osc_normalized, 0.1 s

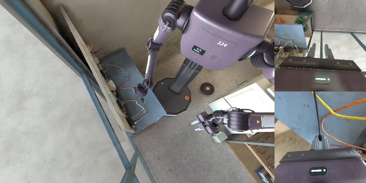R 316 -290 39, -32 -36 -88, 74 -67 0, 11. L 407 198 284, 26 -14 -96, 48 88 0, 30. Base. Camera 632 -44 1125, -24 -21 -95, -56 83 -4

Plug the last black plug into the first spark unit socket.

[0.050, 0.055, 0.111, 0.002, -0.005, 0.146, 1.00, -0.002, -0.002, 0.001, 0.000, 0.000, 0.000, 0.46, 0.000, 0.000, 0.000]
